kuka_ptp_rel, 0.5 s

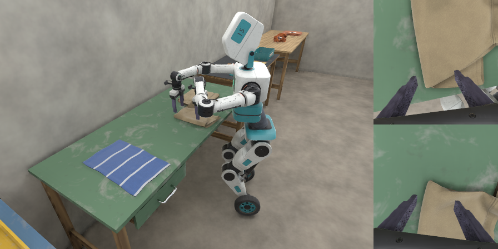R joints 93 -4 -87 53 -93 100 81, 535 8 892, -1 -12 -99, -41 -90 12, 85. L joints 88 37 -82 118 -84 91 57, 359 88 889, -5 -12 -99, -42 -90 13, 85. Torso joints 290. Base. Camera 254 1509 1681, 12 -84 -52, -99 -13 -2

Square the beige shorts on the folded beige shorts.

R: PTP_REL {A1 -3.43, A2 0.60, A3 -1.54, A4 1.44, A5 -1.17, A6 -2.78, A7 0.92}
L: PTP_REL {A1 -3.59, A2 0.64, A3 -2.81, A4 1.13, A5 -5.24, A6 -2.76, A7 -0.05}
